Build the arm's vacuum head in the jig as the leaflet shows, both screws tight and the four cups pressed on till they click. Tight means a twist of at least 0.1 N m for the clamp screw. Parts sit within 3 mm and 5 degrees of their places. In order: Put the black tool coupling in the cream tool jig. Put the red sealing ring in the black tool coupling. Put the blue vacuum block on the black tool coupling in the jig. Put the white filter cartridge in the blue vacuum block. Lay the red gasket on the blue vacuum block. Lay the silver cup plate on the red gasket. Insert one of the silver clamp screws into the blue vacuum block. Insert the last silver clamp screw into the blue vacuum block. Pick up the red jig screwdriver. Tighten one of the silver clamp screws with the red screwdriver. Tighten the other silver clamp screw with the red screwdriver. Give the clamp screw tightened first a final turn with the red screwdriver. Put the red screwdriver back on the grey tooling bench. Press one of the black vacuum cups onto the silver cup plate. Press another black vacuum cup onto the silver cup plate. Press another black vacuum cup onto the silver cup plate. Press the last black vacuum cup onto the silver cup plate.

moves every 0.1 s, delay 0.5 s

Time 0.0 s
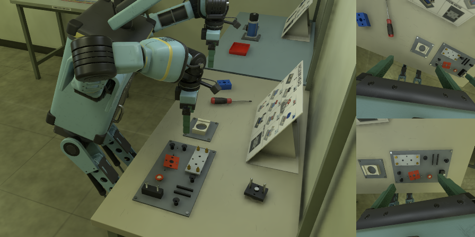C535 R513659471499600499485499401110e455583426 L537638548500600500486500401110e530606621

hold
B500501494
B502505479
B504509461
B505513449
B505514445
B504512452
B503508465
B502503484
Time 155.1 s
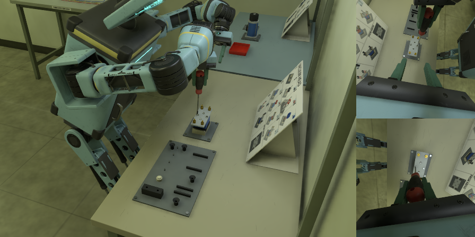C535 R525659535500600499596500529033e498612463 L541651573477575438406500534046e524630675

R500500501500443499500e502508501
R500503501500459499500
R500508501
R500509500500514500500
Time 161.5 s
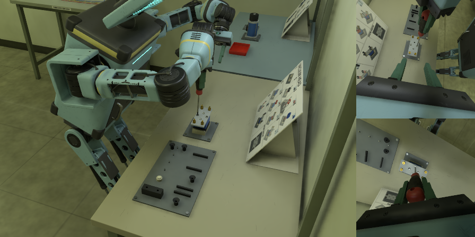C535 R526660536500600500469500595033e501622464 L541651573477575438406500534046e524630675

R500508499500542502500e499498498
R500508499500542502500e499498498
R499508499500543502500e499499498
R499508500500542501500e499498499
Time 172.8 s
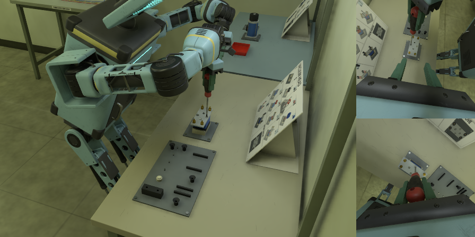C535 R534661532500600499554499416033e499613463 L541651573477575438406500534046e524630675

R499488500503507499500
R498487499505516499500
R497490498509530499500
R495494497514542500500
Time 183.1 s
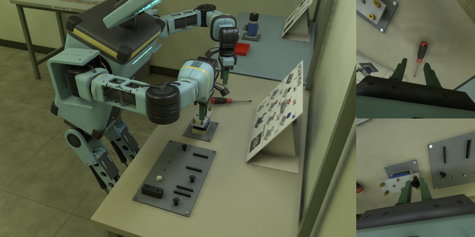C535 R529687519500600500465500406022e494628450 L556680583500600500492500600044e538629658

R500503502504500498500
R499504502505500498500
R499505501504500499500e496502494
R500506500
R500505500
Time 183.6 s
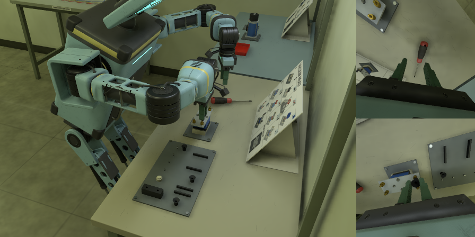C535 R529687519500600501466501406022e494628450 L556681583500600500492500600044e538629658

R500506500
R500506500
R500505500
R500503500
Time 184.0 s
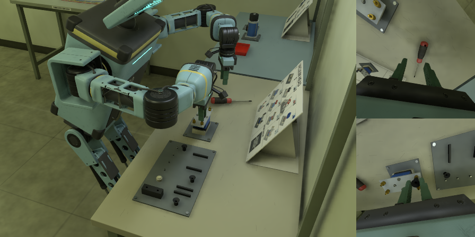C535 R529689520502600506466507406022e492630447 L556681583500600500492500600044e538629658

hold
hold
R500500500
hold
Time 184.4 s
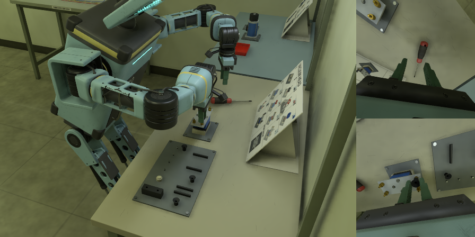C535 R529691520502600506466507406022e493631447 L556680583500600500492500600044e538629658

hold
hold
R500500500500500500514
R500500500500500500510
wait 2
R500499500
R500492500
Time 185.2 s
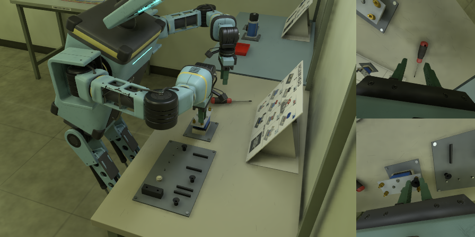C535 R529691520502600506466506406027e493631448 L556681583500600500492500600044e538629658

R499483498
R491483484499500500500
R482489467498500500500
R476500458497500501500
R474511456497500501506e468500469
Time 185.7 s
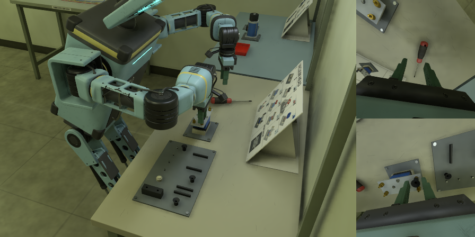C535 R529691520502600506466506406032e493630447 L556681583500600500492500600044e538629658

R479526466497500501500
R487536477497500501500
R493535488
R498525495
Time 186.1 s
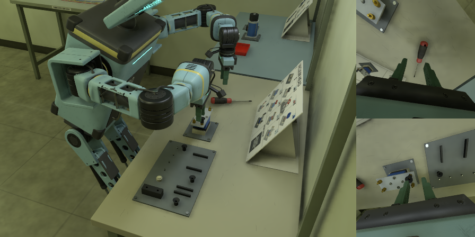C535 R524685511502600504466505406032e484628438 L556681583500600500492500600044e538629658

R500513499
R500505500
hold
hold
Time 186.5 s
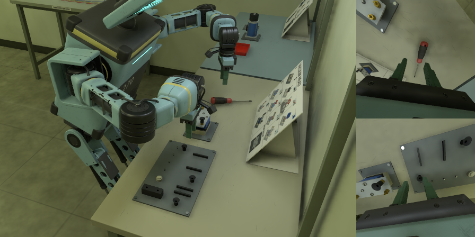C535 R516697497501600500466501406038e477634430 L556681583500600500492500600044e538629658

hold
hold
hold
R493502503500500501500
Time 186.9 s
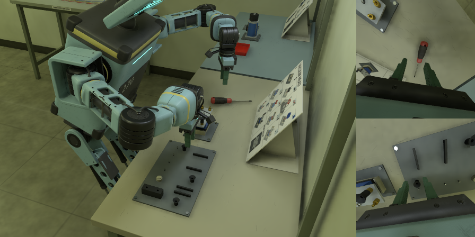C535 R516702496501600500466500406038e476636430 L556681583500600500492500600044e538629658

R487505506
R488512506
R492518504
R495517502
R498512501
R500506500
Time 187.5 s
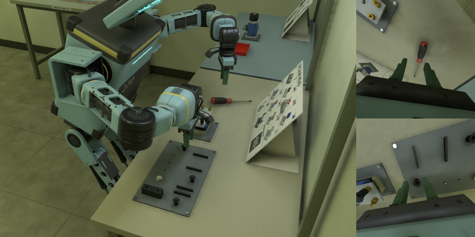C535 R513703498500600500466500406038e476636430 L556681583500600500492500600044e538629658

hold
hold
R500500500500500500463
hold
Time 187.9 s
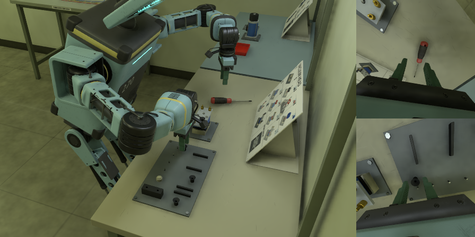C535 R511710499500600500466500406038e476640431 L556681583500600500492500600044e538629658

hold
hold
hold
hold
R500490500e501491500
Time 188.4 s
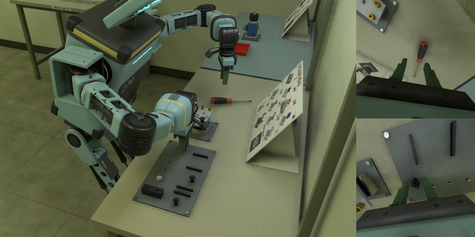C535 R511710499500600500466500406026e476641431 L556681583500600500492500600044e538629658

R500479501
R502465503 L500499500
R504456506
R508453513
R514457522e520475519
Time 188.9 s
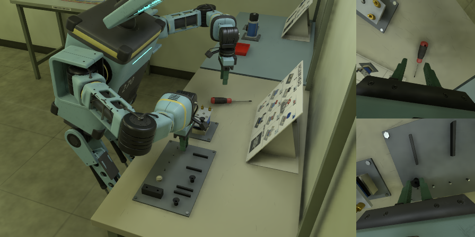C535 R511709499500600500466500406021e476639431 L556681583500600500492500600044e538629658

R520469533e529479529
R525481541e534488537
R527492545e534495541
R528497546e531498543
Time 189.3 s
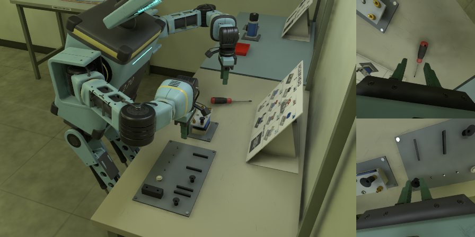C535 R512691502500600500465500406021e479630432 L556680583500600500492500600044e538629658

R528500546501500500500e528500545
R528500546
R527504544
R525509540
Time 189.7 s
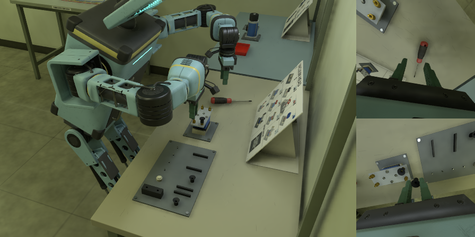C535 R522681519500600499466499406021e492624448 L556680583500600500492500600044e538629658

R516514526
R508517512
R503512503
hold
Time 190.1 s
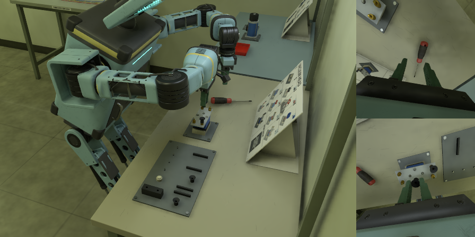C535 R534681539499600500465499406021e503625468 L556680583500600500492500600044e538629658

hold
hold
hold
hold
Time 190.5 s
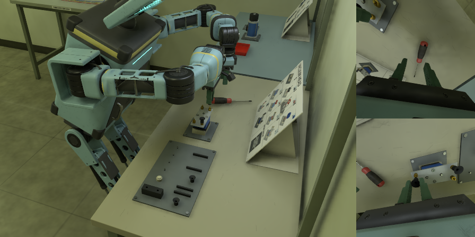C535 R538687547500600500465500406021e505628476 L556680583500600500492500600044e538629658

hold
R501501499501500499500
R501503498503500498500
R501504498505500498500
R501504499
R501505500
R500506500
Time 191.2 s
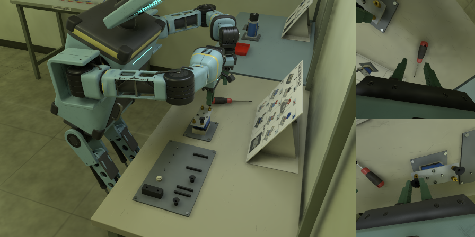C535 R538687546500600501466501406021e505629476 L556680583500600500492500600044e538629658

R500507500
R500509499
R499510498
R500500498
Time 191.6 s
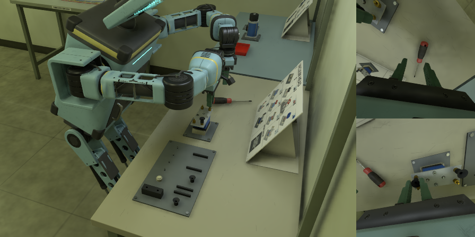C535 R539689546502600505466506406021e505631473 L556680583500600500492500600044e538629658

R499500498499500501500
R500501500
hold
hold
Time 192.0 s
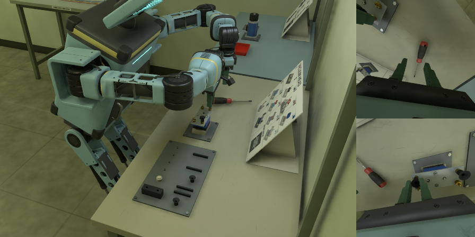C535 R539690547503600507466507406021e505631473 L556680583500600500492500600044e538629658

hold
R500499499
R499498499499500500500
hold
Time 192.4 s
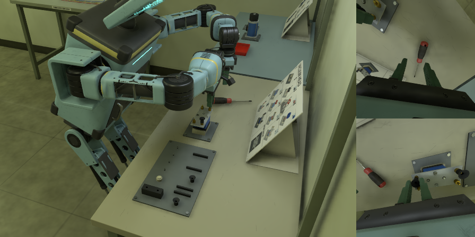C535 R539689546502600506466506406021e505631473 L556680583500600500492500600044e538629658

R500502500
R500505500
R500506500
R500508500
R500510499
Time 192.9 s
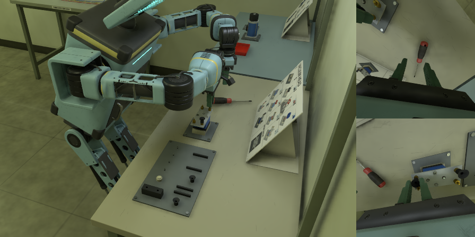C535 R538689546502600505466505406021e505631473 L556680583500600500492500600044e538629658

R501500500500500500500
R499500498499500501500
hold
hold
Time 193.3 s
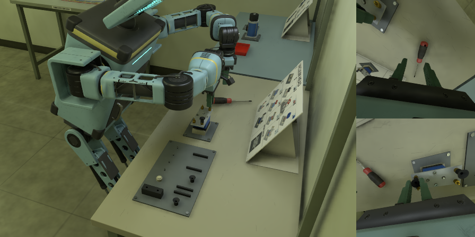C535 R538689546503600505466506406021e505631473 L556680583500600500492500600044e538629658

hold
hold
R500500499
R500498499
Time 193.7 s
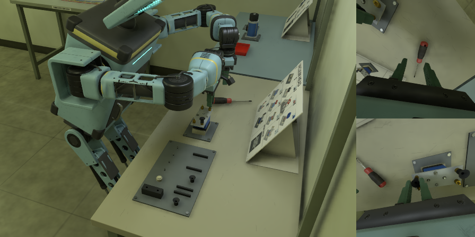C535 R538689546502600506466506406021e505631473 L556680583500600500492500600044e538629658

R500496498500500501500
R500498499
R501502500
R500505500
R500506500
R500508500
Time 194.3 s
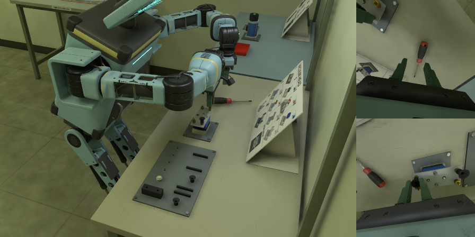C535 R538689546502600505466506406021e505631473 L556680583500600500492500600044e538629658

R500510500
R501500500500500500500
R499500498
hold
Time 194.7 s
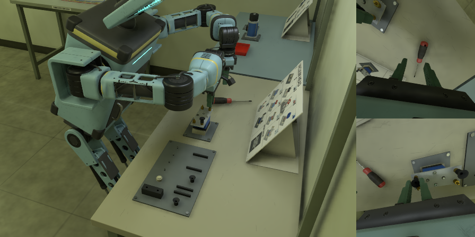C535 R539689546502600506466506406021e505631473 L556680583500600500492500600044e538629658

hold
hold
hold
hold
